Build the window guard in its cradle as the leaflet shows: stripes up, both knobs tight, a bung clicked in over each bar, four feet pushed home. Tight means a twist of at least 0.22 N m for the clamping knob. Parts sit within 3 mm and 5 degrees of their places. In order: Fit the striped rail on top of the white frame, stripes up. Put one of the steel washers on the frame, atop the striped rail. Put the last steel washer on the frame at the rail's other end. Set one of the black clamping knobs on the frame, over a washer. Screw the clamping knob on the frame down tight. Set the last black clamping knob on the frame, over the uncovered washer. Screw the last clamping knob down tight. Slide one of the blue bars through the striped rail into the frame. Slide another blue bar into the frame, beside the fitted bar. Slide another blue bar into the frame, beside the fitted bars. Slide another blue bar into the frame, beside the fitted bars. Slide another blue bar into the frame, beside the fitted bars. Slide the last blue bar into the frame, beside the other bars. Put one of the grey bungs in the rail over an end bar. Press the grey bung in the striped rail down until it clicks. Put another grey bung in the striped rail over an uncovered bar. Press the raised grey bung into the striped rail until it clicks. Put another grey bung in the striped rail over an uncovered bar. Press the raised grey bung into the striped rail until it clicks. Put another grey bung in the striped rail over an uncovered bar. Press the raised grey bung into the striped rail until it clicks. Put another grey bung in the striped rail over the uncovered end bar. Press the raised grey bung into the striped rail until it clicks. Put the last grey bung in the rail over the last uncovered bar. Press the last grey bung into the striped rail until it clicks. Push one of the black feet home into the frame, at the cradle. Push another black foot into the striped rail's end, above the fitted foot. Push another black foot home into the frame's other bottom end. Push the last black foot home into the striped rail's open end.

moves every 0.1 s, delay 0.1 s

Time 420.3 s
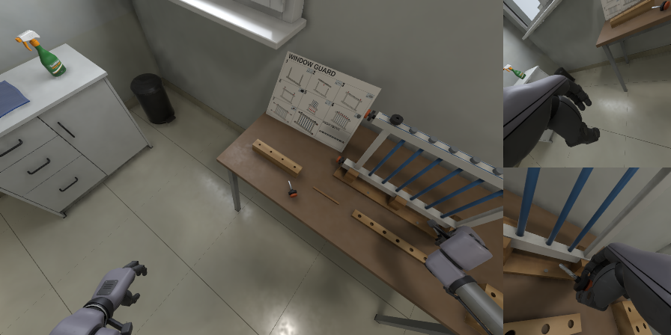C560 R663690289512599503591488539025t516525624i522567625m505563625r488543556l472541550e631618200 L420685258502600500501500400044t515483624i523424625m505424625r489460566l473462559e417636153 E494560

hold
hold
hold
hold
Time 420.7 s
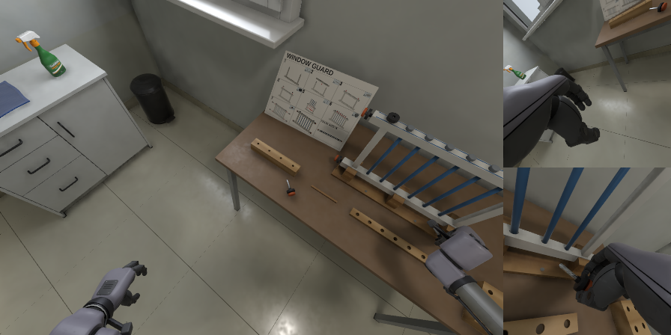C560 R659690288511599503591488539025t516525624i522567625m505563625r488543556l472541550e629618198 L417684257501600500501500400044t515483624i523424625m505424625r489460566l473462559e415635151 E494560

hold
hold
R514500493500498500500t502528491i499484495m500490497
R529501485499495501500
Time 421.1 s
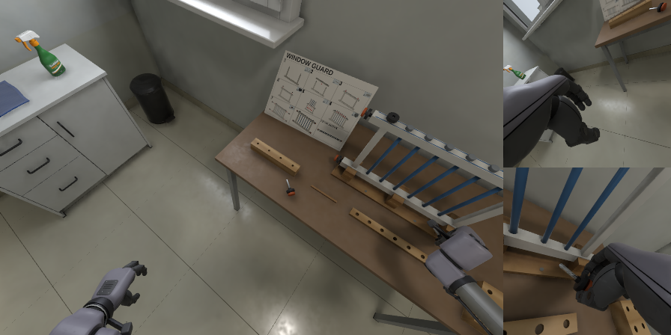C560 R660690288511599503591488539025t516525624i522567625m505563625r488543556l472541550e630616198 L417684257501600500501500400044t515483624i523424625m505424625r489460566l473462559e415635151 E494560

R542505476499493502500
R545509472499492502500
R546516472498490502500
R547520477498489502500
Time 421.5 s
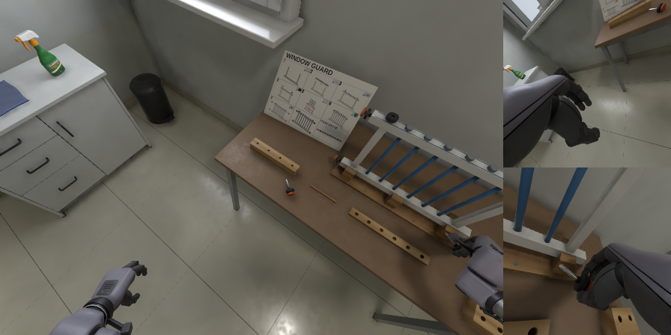C560 R679692279509600502586492551025t514526624i522567625m505564626r488543556l472541550e639598200 L417682257502600500502500400044t515483624i523424625m505424625r489460566l473462559e415633151 E494560

R547519487498489502500
R544515497498489502500t505527491m500488495
R539510506498489501500
R532503512499490501500
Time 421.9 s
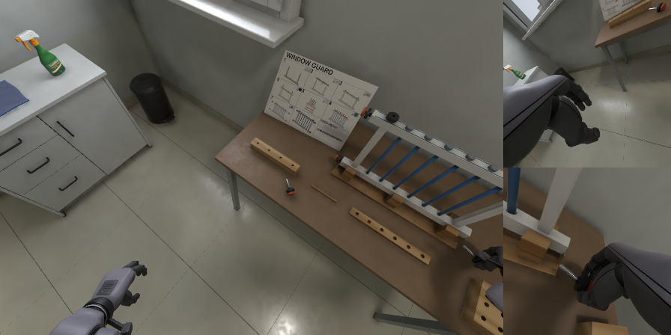C560 R697698276505600500577496564025t515526624i522567625m505564625r488543556l472541550e634609204 L417682257501600500502500400044t515483624i523424625m505424625r489460566l473462559e416633152 E494560

R527498517498490500500
R524495519498490500500
R513496520498491501500
R500496520498492501500
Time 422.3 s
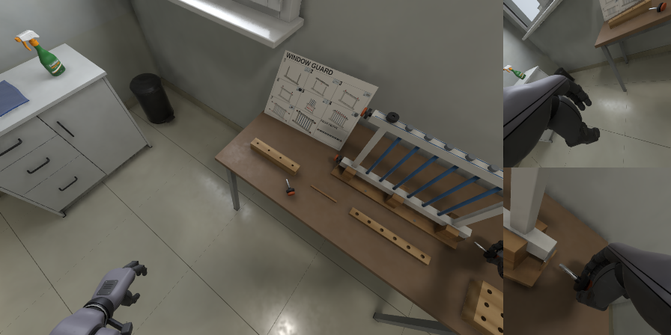C560 R706697282504600499568498573025t515526624i522567625m505564625r488543556l472541550e631614219 L417682257501600500502500400044t515483624i523424625m505424625r489460566l473462559e416633151 E494560

R495498513498494500500
R497499505499497500500
hold
hold
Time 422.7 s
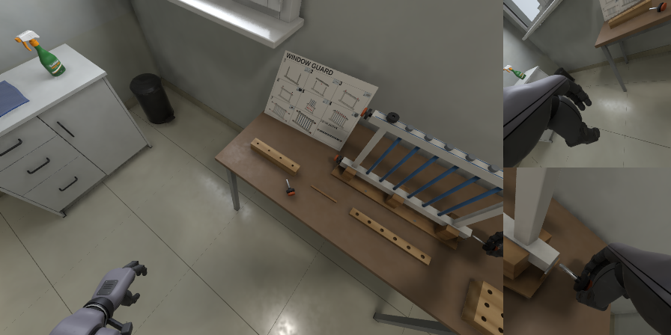C560 R705698283503600497564500577025t515526624i522567625m505564625r488543556l472541550e630615220 L417684257501600500501500400044t515483624i523424625m505424625r489460566l473462559e415635151 E494560

hold
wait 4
R500500501
hold
hold
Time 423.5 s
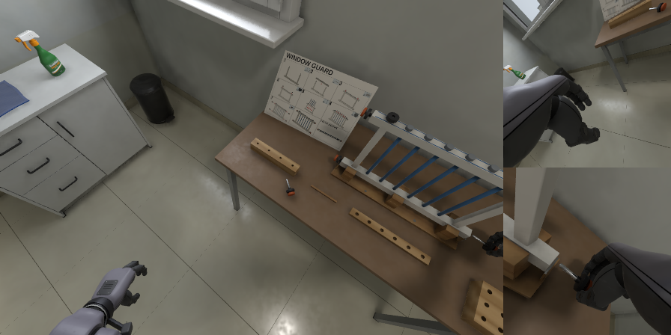C560 R705698284503600497564500577025t515526624i522567625m505564625r488543556l472541550e630616220 L417684257501600500501500400044t515483624i523424625m505424625r489460566l473462559e415635151 E494560

R499500500
hold
hold
R500500501500499500500
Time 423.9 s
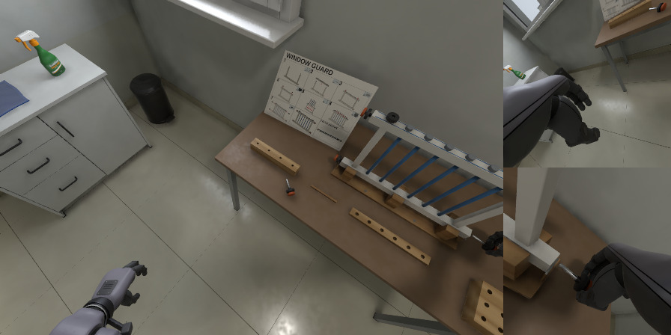C560 R705697286503600497563500577025t515526624i522567625m505564625r488543556l472541550e630614222 L417682257501600500502500400044t515483624i523424625m505424625r489460566l473462559e416633151 E494560

R499500502499497499500
R498500503499495499500
R497500503499495499500
R497500503500496499500
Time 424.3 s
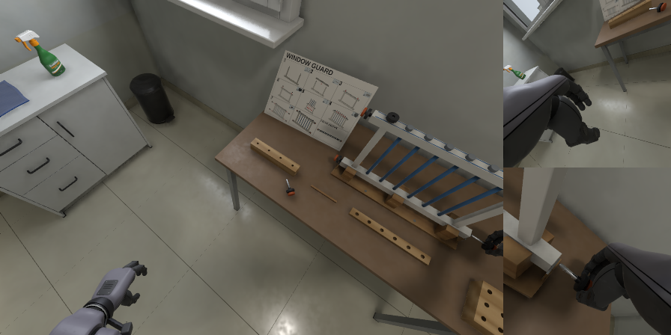C560 R704697287505600497559500581025t515526624i522567625m505564625r488543556l472541550e630614223 L417682257501600500502500400044t515483624i523424625m505424625r489460566l473462559e416633151 E494560

R497500503499497499500t503527491m500489496
R495500504
R494500506500499500500
hold
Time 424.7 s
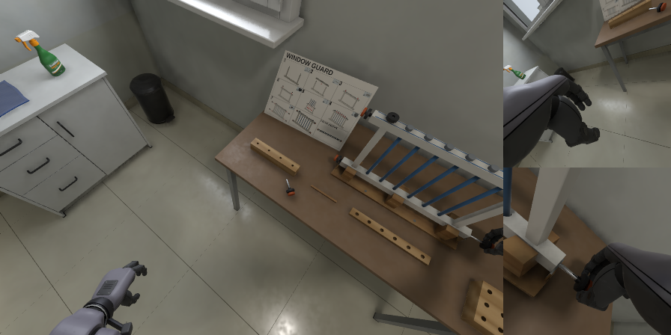C560 R702697289506600496557500582025t515526624i522567625m505564625r488543556l472541550e630614222 L417682257501600500502500400044t515483624i523424625m505424625r489460566l473462559e416633151 E494560

R498500501
hold
R500500500
hold
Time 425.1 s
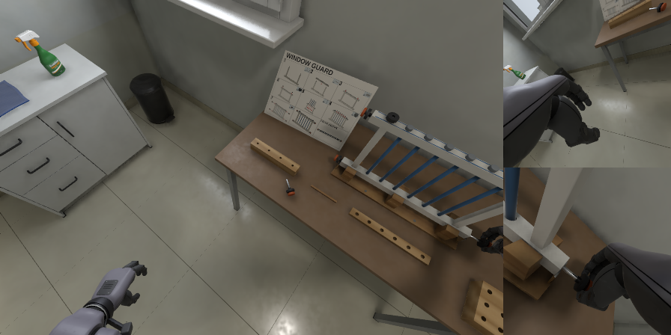C560 R702698287506600496557500582025t515526624i522567625m505564625r488543556l472541550e630616220 L417684257501600500501500400044t515483624i523424625m505424625r489460566l473462559e415635151 E494560

hold
R496500503
R491500507
R487500510
